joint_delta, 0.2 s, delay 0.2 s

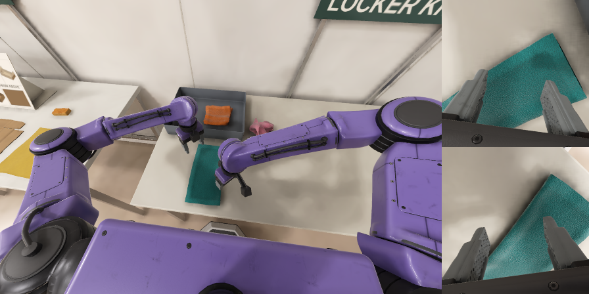R joints 106 19 66 122 -68 -74 76, 328 9 926, 2 7 -100, -71 70 3, 67. L joints 77 49 95 107 -63 -108 -42, 468 172 927, -5 -2 -100, 71 -71 -2, 67. Torso joints 782. Base. Head 7 57. Camera 120 9 1484, 54 7 -84, 12 -99 0

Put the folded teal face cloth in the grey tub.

R495499504492496485406503 L495551503528497537558503 B500500500 E500500
